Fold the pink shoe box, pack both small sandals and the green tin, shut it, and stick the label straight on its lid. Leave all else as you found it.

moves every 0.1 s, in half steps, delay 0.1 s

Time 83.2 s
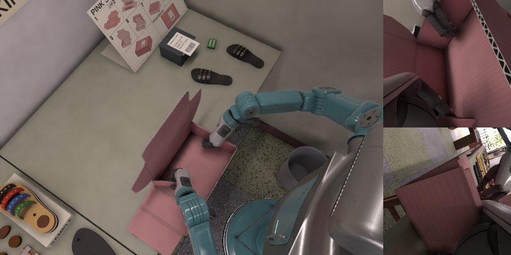C567 R515749345459587526447500415004t519537623i517555622m505556622e614715366 L483744301454589504497503400000t512460623i520449625m504448624e522728213

R506530495
hold
hold
R507532493511498512500t499530485i499488495
R507534493512500510500t498524489i499493497m499498499
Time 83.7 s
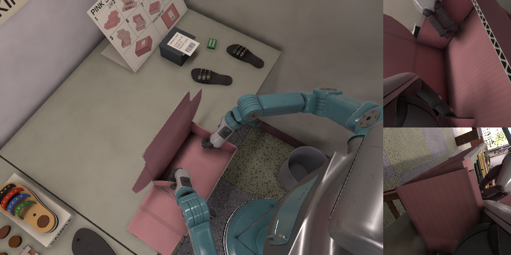C567 R515749345459587528447502416004t521537623i522555622m505556622e614715366 L483744301454589504497503400000t512460623i520449625m504448624e522728213

Rt497517493i499497499m499500500
R507532493t497511496i499501500m499502501
Rt496508497i499502501m500503501
Rt496506498i500503501m500503501
Rt496504499i500504501m500503501
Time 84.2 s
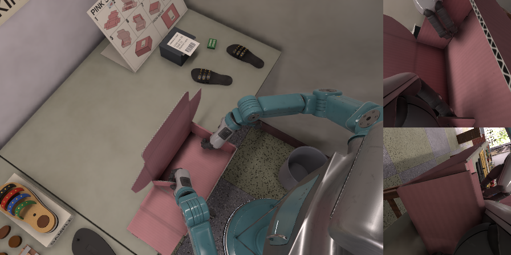C567 R515749344458586529446502416009t519535624i521559623m504559624e614716365 L483745301454589504497502400000t512460623i520449625m504448624e522728213

R506532497511500509500t497503499i500504501
R506534497t497503499m500502501
R506532497510500508500t497503499i500502500
R504532499508500506500t498502499
Ri500503501m500501500
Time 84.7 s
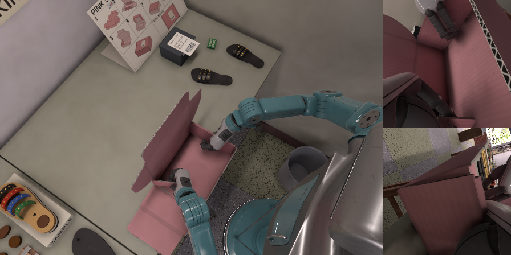C567 R515749344458585532445504416014t518533624i521561624m504562625e615716365 L483745301454589504497502400000t512460623i520449625m504448624e522728213

R506532500
hold
Rt498506499i500501501m500499500
R506536500t499510497i500498500m500498499
Rt499511497
Ri500498500m500498500
Rt499511497m500498500
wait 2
R506538503508500503500t499509498i501500500m500501500
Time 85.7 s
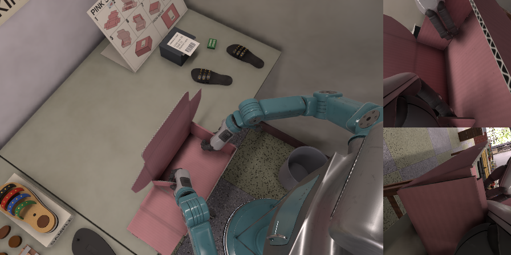C567 R515750344457585532445504416013t517532624i520560624m504560624e615717364 L483745301454589504497502400000t512460623i520449625m504448624e522728213

R504540502t499507498i501501500
R504540502507502502500t499506498i501502500
Rt498505499
R507540502507500502500m500501500
Rt498504499i500503501
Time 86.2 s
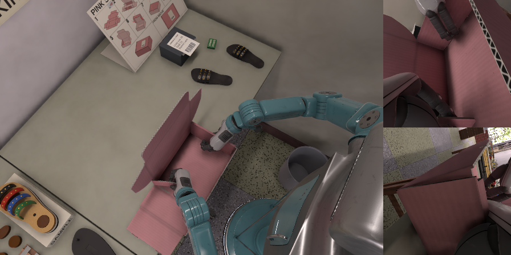C567 R515750344458584533444505417014t517532624i520561623m504561624e615717364 L483745301454589504497502400000t512460623i520449625m504448624e522728213

R507538502t499507498i500501501
R507534505500498500500t500520493i500493498m500496498
R507528505494496500500t502532485i500484494m500491496
R507522507490494498500t504538481i500480492m501489496
R507516507489492499500
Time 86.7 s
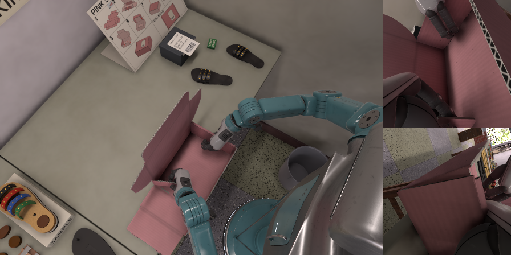C567 R515750344461587530445504416004t515535623i520553621m504554621e614716365 L483745301454589504497503400000t512460623i520449625m504447624e522728213

R505510509486490502500t505537481
R505506509484490501500m500495498
R504506507i499485493
Rt505535481m500493497
R503506506493494504500i501484492
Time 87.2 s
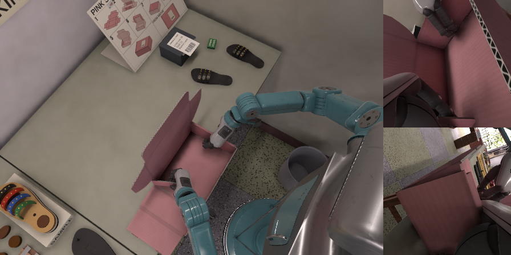C567 R516750344462589524447500415003t514536623i517554622m505555622e614715367 L483745301454589504497502400000t512460623i520449625m504447624e522728213

R503506506
hold
R504508504497496506500t505532484i501486493m500494497
R504512504501496510500t504527488i501489495m500496498
R506516503506496513500t503523490i500492496m500497498
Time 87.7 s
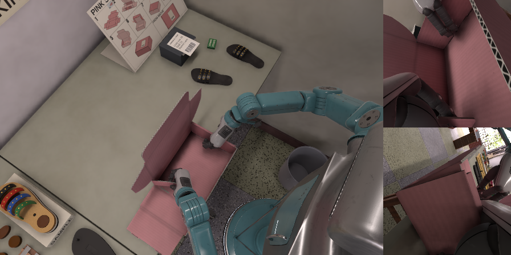C567 R515749344460588524447499415004t516536624i521554623m505555623e614715366 L483745301454589504497502400000t512460623i520449625m504448624e522728213

R507522502511498515500t502521492i500494497m500498499
R508528500512498516500t500519493i499495498
R507530499512498513500t500518493i500496499m499499500
R507532499509498510500t500517493i500497499m499499500
Rt500516494m500499500
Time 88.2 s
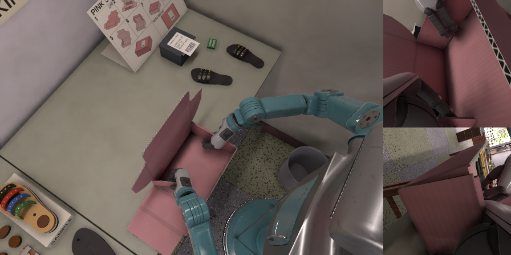C567 R515749345457585531445503417005t517536624i521556623m504557623e616716365 L483745301454589504497502400000t512460623i520449625m504448624e522728213

hold
Rt500515494i499497498m500499499
Ri499498499
Rt500518493i499496498 Lt506471486i499519490m501509496
R508528500504496507500t501524490i500492497m500496499 L497514497t502490497i500507498m500503499
R507524502501496504500t501525489i500491497 L497508497t500501500i500499500m500499500
R506520500500496503500t501526488i500489496m500494498 L499504499t500501500i500499500m500499500
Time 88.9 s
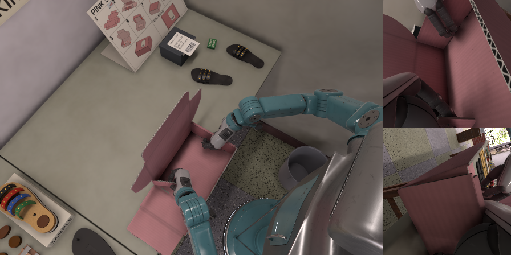C567 R515749345458586530445503416004t517537624i521556623m504556623e615716365 L483744301455589503497502400000t512461624i521448625m503447624e522728213

R506516500498496504500t501527488i499489496 L499494499500500497500t500501500i500498500m500498500
R506514500 L503472494512506492500t500501500i500498500m500498500
Rt502527488 L506448489525510486500t501505500i500493500m500494500
L511440485532512482500t502512500i500487500m500489501e497496464
L511440485532514482500t502515500i500483500m501484501e500496465
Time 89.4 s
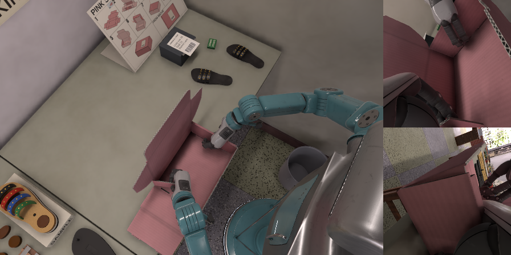C567 R515749344458586528447501415004t517537624i521556623m504556623e616715366 L485736299464591518492517402012t513468624i521441625m503440625e520727208

R504516502501498501500 L512442486532514482500t502513500i500486500m501487501
L513442488532514482500
L526452487531516480500m500497500
L544464489529516479500
L574482492529518479500
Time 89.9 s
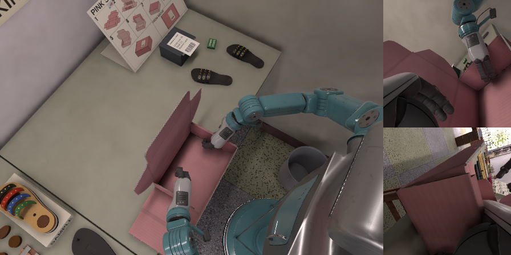C567 R515749344457586527447501415004t517537624i521556623m504556624e615715366 L492722297484586548484545412038t515480624i521427625m504427625e522727199

L595496495527520479500e565516468
L604502495527522479500e574516471
L605504497527522479500
L605506497525520477500
L602512502524518478500
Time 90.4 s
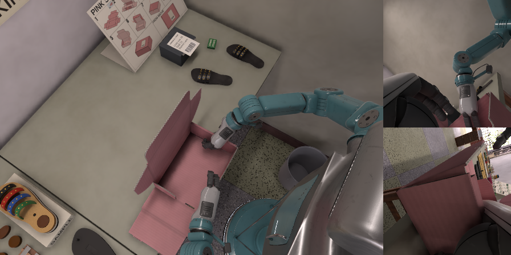C567 R515749344457586527447501415004t517537624i521556623m504556624e615715366 L520721296511573568481568430039t515480624i521427625m504427625e540729190

L584540515516508485500
L562572530509496492500e579504507
L542592540502488496500e574504519
L526594544497484500500
L507570540496486501500e517506522
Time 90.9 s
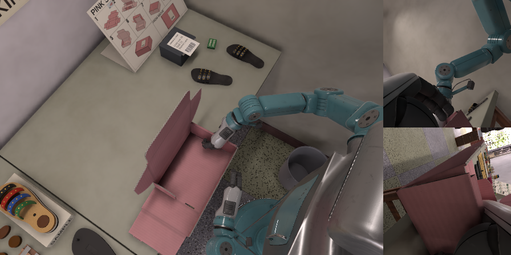C567 R515749344457586527447501415004t517537624i521556623m504556624e615715366 L536738304513566574489575435039t515480624i521427625m504427625e559730192

L487538533e482508516
L473510527499496501500e468508518
L472494520
R504518502504500504500 L481494512m500499500
R504522499505500506500
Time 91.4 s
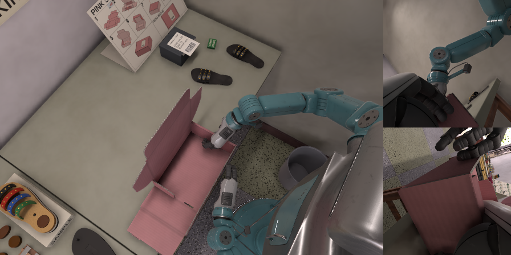C567 R515749345458586527447501415004t517537624i521556623m504556624e615715366 L532742310510567573491574434038t515480624i521427625m505428625e554732196

R504524499508502506500 L494498503m499497500
R504526499508502506500
R504528499508500506500 Lm499496501
Lm499495501
Lm499494501
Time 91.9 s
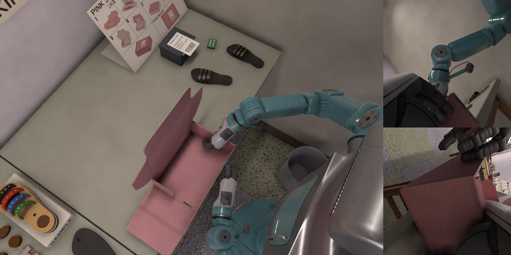C567 R516749345456585531446503416004t517537624i521556623m504556623e616716365 L532742310510567573491574434038t515481624i521427625m505429625e554732196

Lm498494501
Rt501524490i500491496m501495498
R504528499t501519493i500494498m501497499
R504530499t500516494i500496499m500498500
Rt500514495i500497499m500499500 Lm499495501
Rt500513496i500498500
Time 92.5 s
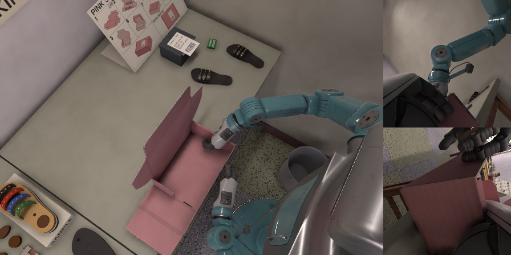C567 R515749345456584531446503416005t517536624i521556623m504556624e616716365 L532742310510567573490574434039t515481624i521427625m504427625e554732196

Rt499512496i500499500
Rt499511496m500500499
Rt499510497i500501500m500501500
R504528502507500505500t499509497
R500528503511502509500
R498528504512502510500t499508498i500501501
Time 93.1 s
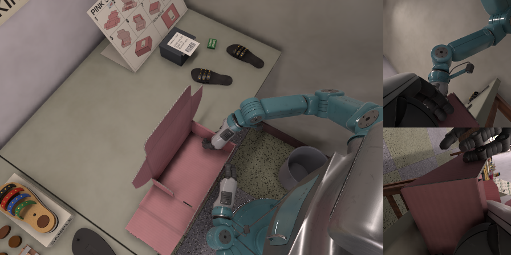C567 R515749345455583533445504417006t517536624i521557623m504557624e617716365 L532742310510567573490574434039t515481624i521427625m504426625e554732196

R498528504512502510500t499507498
R500528503511502509500
hold
hold
R500530503509500510500t497508497 Lm498496501
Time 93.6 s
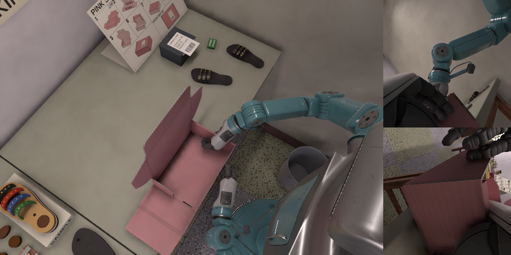C567 R515749345454581536444505417007t519536624i521558624m504557624e617717364 L532742310510567573491574434039t515481624i521427625m504426625e554732196

R500532503512502513500t497509497i500498499m500499500
R501534504512502513500t497510497
R501536504512502513500
R501538504512500513500 Lm499495501
hold
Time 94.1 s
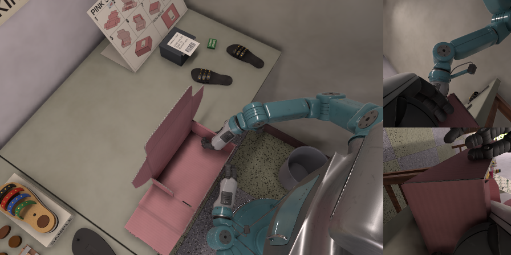C567 R515748345452578539443506418006t520536624i521557624m504557624e618718363 L532742310510567573490574434039t515481624i521427625m504427626e554732196

hold
R501538504t497507498 L494498503
R501536504t499502499i500499500 L497498500
Rt500499500i500501500m500501500 Lm500495500
hold
hold
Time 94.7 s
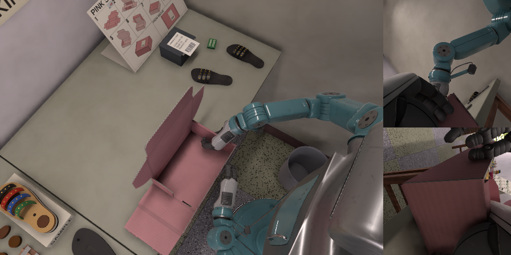C567 R515748345451578539443506418008t521535624i521558624m504557624e618718363 L532742310510567573491574434040t515481624i521427625m504425626e554732196

Lm500498500
R504536504i500499500
R503532503507500505500i500498500 Lm500499500
R503530500504500502500t499502500 Lm499500500
R503524500504502502500t499503499
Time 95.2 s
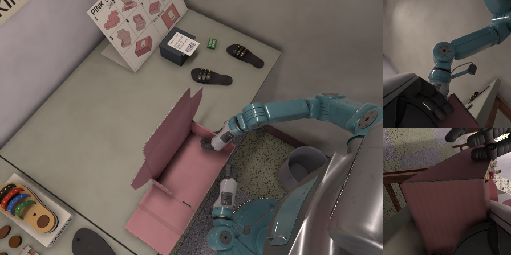C567 R514748345452578540443507418009t521534625i521557624m504558624e618718363 L532742310510567574491574434040t515481624i521427625m504424625e554732196

R504520499503502500500 Lm499500500
R503514497503500500500
R503510494501500499500t499504499i500499500 Lm500500501
Rt500504499
Ri500498499
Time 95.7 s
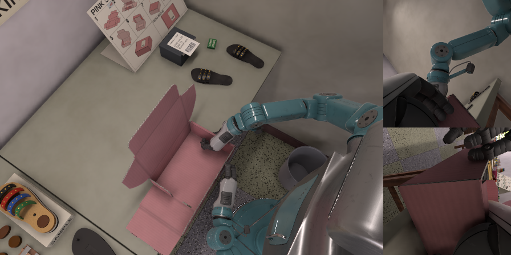C567 R514749345455580539443508418009t519533625i521557624m504558624e616718363 L531742310510567574491574434039t515481624i521427625m504426626e554732196

R503514500504500507500t501505499i500498499
R503522500507500510500
R504528504509500510500t500506499 Lm500500499
R504534504509500510500
R505536506t500507498
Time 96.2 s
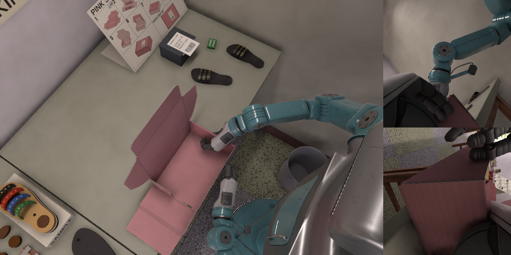C567 R514748345451577541442506418009t521533625i521556624m504558624e618718362 L532742310510567574491574434039t515481624i521427625m504427625e554732196

Rt499507498
R503538506 Lm500498500
Rt499507498
Ri499498500
R504536504507498507500t499508498 Lt500497500i500504500m499503500
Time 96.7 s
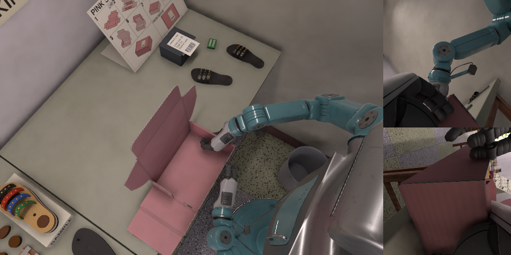C567 R514748345451577541442507419008t520534625i521557624m504558624e618718362 L532742310510567573491574434039t515481624i521427625m505426625e554732196

R503536503508498506500 Lt500495500i500505500m499504500
R501536501511500506500i500497499 L499492493i501505500
L504468466499504499500t500496500m500504500
L506442444497510500500t500499500i500501500m500500501
R500536503t499508498 L493426442496518501500t501492499i500506499m500502500
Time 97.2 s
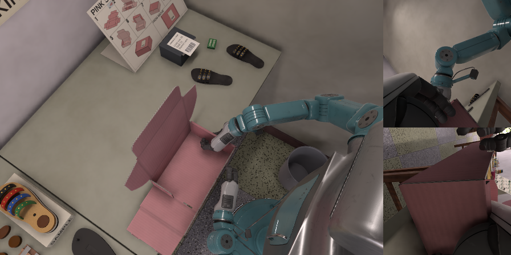C567 R514748344451577541443508418008t520534625i521556624m504558624e617718362 L533737305511568573489574433029t515476624i521432625m504431625e554731193

L474424451494520503500t500498500i500501500m500502500
Rt499509497 L452440465487518509500t501494499i500504499m500503499e415490493
L437462479482514519500t500502500i500497500m500501500
Ri500497498 L428482492479508524500
Rt499510497 L426496499479506527500i500497501
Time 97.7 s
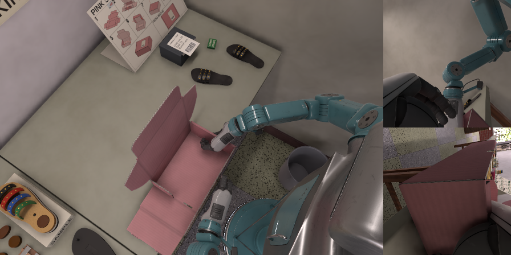C567 R514748344451577541443508418008t520534624i521556624m504558624e617718362 L521722294512578562470562427024t515472624i521433625m504433625e531727188

L428502504477504529500t500502501
Rt500510497 L429502502477504529500
L429504502479502527500
L429504502480504529500
Ri500496499 L428504504479504530500
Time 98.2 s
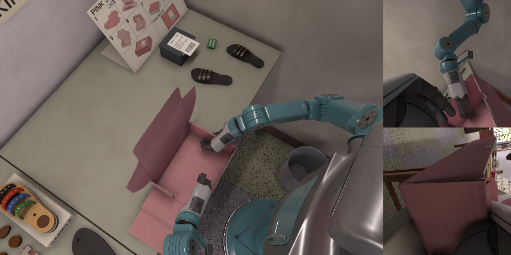C567 R514748344451577541443508418008t520535624i521557624m504558624e617718362 L502723294492589545454537419027t515474625i521432626m504433625e512720194

L426502502477504529500e449472530
L429504502477504529500
L432506502479504527500
L432514502479502527500
Ri500495499 L442526501482502522500
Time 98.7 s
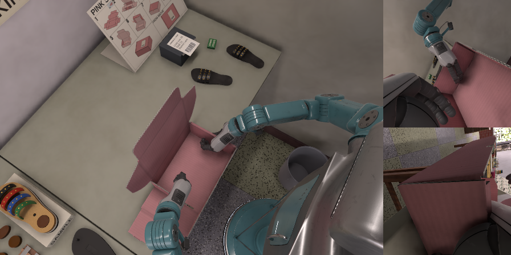C567 R514748344451577541443508418008t520535624i522557624m504558624e617718362 L482724293469591528446507416027t515474625i521432626m504433625e500713201

L464546503487502509500
Rt500511498i499495499 L486552502
L497534503
L499512501499500499500
Rt500511497
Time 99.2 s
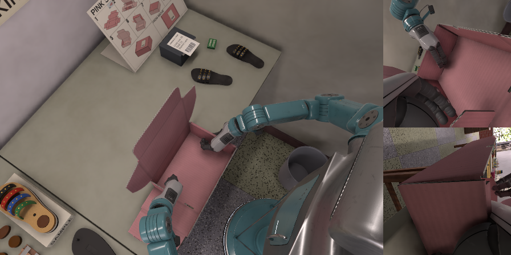C567 R514748344451577541443508418008t520535625i521556625m504558624e617718362 L478733293466591522445500417027t515474625i521432626m504433625e500713202

Ri500495498
hold
Rt500511496
Ri499495498 L497502503
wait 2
R503536506507502507500t495508498i500499500m500501501 L497502503
R503536506505502509500t495502499i500502501m500497501
R504536507502502509500t496501500i500503501
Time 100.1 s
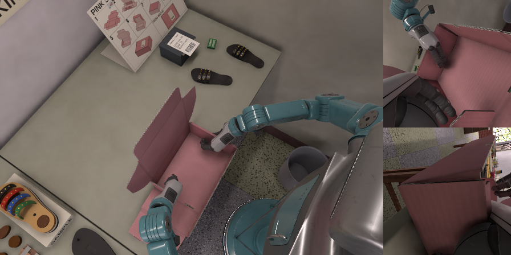C567 R514748344451577541443507418008t519535624i521557625m504559625e617718362 L478733293466591522445500417027t515474625i521432626m504433625e500713202

R504536510502502509500i500501501m500501500
Rt499511497i500495498m500498498
R504536510507500507500t501521492i500488495m500495497
Rt502527489i499484493m500492496
Ri499486494
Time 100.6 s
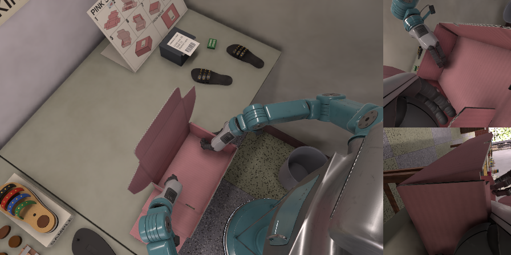C567 R514748344450577539443505418006t516537624i521557624m504558625e618718362 L478733293466591522445500417027t515474625i521432626m504433625e500713202

Rt502529487i499483493m500491496
R504536510508500506500t504536481i499478489m501488494
Rt504537480i498477489
R505536509510500505500
R504534510510500505500t504536480i499478489
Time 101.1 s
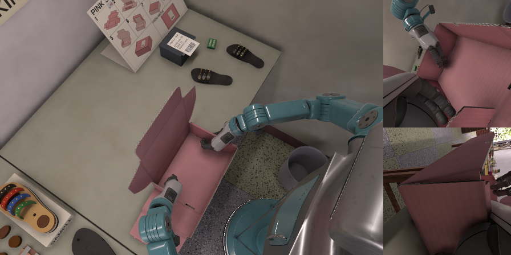C567 R514748345451577541443507418003t516538624i521556624m505557624e618718362 L478733293466591522445500417027t515474625i521432626m504433625e500713202

R504534510510500505500
hold
hold
R504534507t504533482i499479490 L501494501505492487500t500502500i500498500m500497500
R503534506t503527487i499484492m500492496 L504486499510484475500t500508500i500492500m500492500
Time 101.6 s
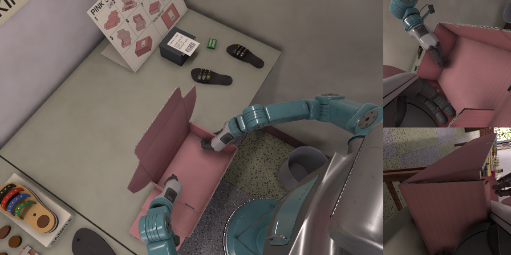C567 R514748345451577542443508419003t516538624i521556624m505557624e617718362 L478732293469592523447503415027t515474625i521432626m504432625e500713202

Rt502522490i499487494m500494497 L504484499511482468500t500513500i500487500m500487500
Rt501519493i500490496m500495498 L504484499510482467500t500517500i500484500m500484500
Rt501517494i501491497 L503484497510482467500t500518500i500483500m500483500
Rt501515494i500492497m500496498 L504484496510482469500t500518500i500482500m500482500
Rt501514495i500493498m500497499 L506486497510482469500t500518499i500484500m500482500
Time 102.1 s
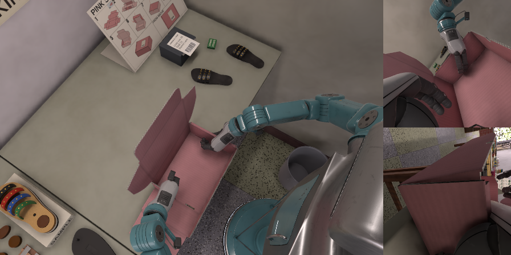C567 R514748345451577542443508418005t516537624i521556625m504557624e617718362 L481728292492595529465524409074t515498625i521408626m504409625e503715200

Rt501513496 L509490498511482468500t500515498i500489499m500485500
Rt501512496i500494498 L509496495511482468500i500492498
L513500494510482469500
Rt500511496m500497499 L515502492510482469500e533522489
Ri499495498 L517502492511482468500
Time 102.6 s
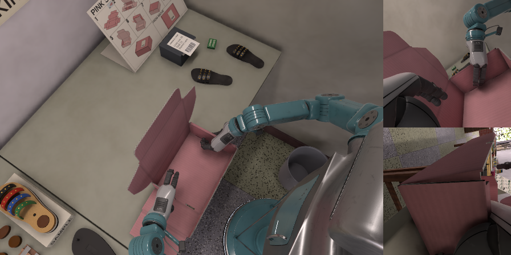C567 R514748344451577542443508418005t516537624i521557625m504558625e617718362 L485726291513591539490540409096t515512623i522394624m504394625e510719197

L515504492511482468500
L515504492510482469500
L515504492510482469500
L517504492511484468500
L517504492511484468500
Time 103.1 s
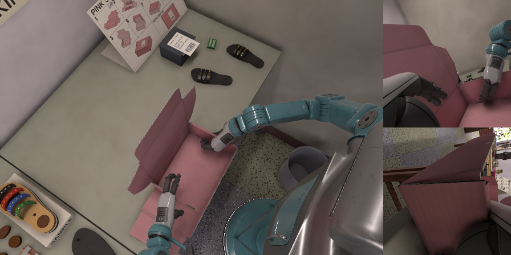C567 R514748344451577542443508418005t516537624i521557625m504558625e617718362 L490726288531580551518548414096t515512623i522394624m504394625e520724193

L517504492509482468500
L517504492509482468500
L517504492511482468500
L517504492511482468500
L517504492510482469500
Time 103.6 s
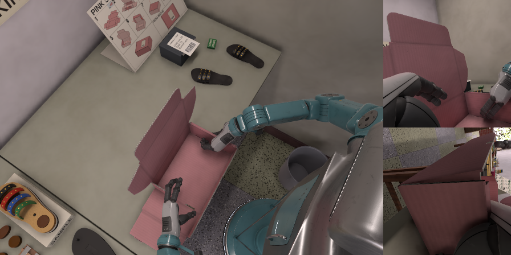C567 R514748344451577542443508418005t516537624i521557625m504558625e617718362 L495726286542565563543547423096t515512623i522394624m504394625e530727190

L517504492510482469500
L517506492511482468500
L516510494511482468500
L514516495510482469500
L509522498510482469500
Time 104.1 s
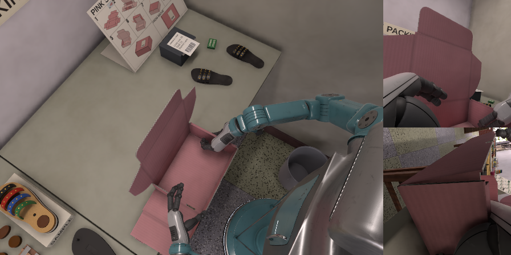C567 R514748344451576542443508418005t515537624i521557625m504558625e618718362 L500727284546544577569537438096t515512623i522394624m504394625e548729188

L500530500511482468500e552506518
L494534503510484469500
L490532507510484472500e525502510
L481522512505490482500e493500498
L475514517t497498500e474502502
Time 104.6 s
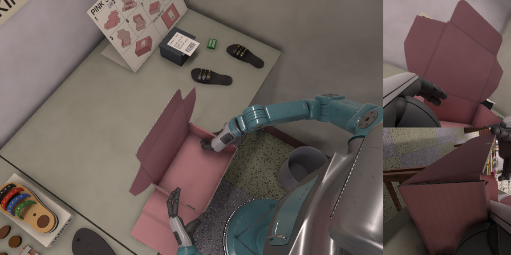C567 R514748344451576542443508418005t515537624i521557625m504558625e618718362 L499732285544525587584522451096t519514623i522394624m504394625e556730190

L479508516t495497501
Lt493495501
Lt491492502
R502534509 Lt489491503
Lt488490503
Lt488490503
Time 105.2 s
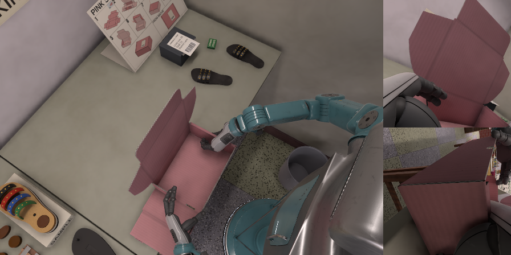C567 R514748344451577542443508418005t515537624i521557625m504558625e617718362 L497733286544525586585521451096t521517621i522394624m504394625e553730191

L494506505499500501500t487488503
L495510507497500497500t486486503
L495510507496498496500t486486503
R502534509507500507500 L495512507496498496500t486486503
L495512507496500496500t487486502
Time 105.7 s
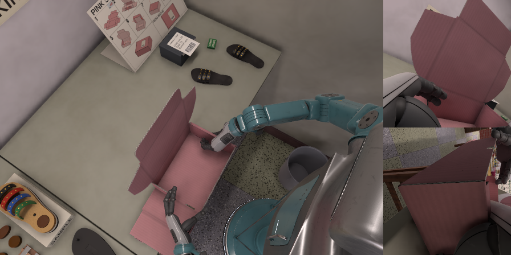C567 R514748345451577542443508418005t515537624i521557625m504558625e617718362 L497733286545525586586516451096t518515622i521394624m504394625e552730189

L495514507496500496500t487485502
L495514507497500497500
Lt488487502
Lt489488502m497500500
L493512507m496500500
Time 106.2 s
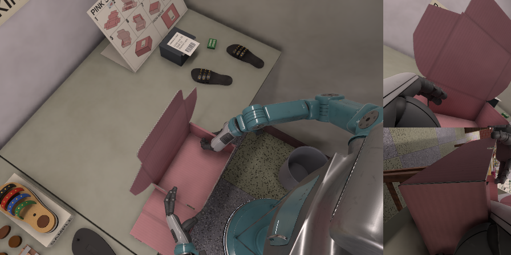C567 R514748345452577542443508418006t516537624i521557625m504558625e617718362 L497733286546525585586511451096t515512623i521394624m506393625e552730188

hold
Lt489486502
L495512507499500499500t489485502m496500500
L497514506496500496500
L498514504495500494500
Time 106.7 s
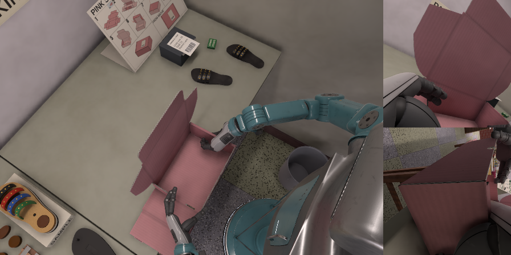C567 R514749345452577541443508418006t516537624i521557625m504558625e617718362 L498733286546525585586508450096t514510623i521394624m505394626e551730188

L498514504495500494500m496500499
hold
Lt493491501m495498499
Lt494492500
Lt494494500
Lt494495500m495497500
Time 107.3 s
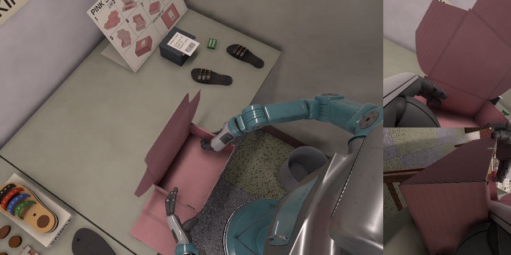C567 R514749345452577541443508418006t516537624i521557625m504558625e617718362 L498733286547526585587506450096t512507624i522394624m505396625e551729187

Lt495497500m495496500
Lt495499499
Lt496499499m495496499
hold
Lt496499499m495495498
hold
Lt497498500m494494498
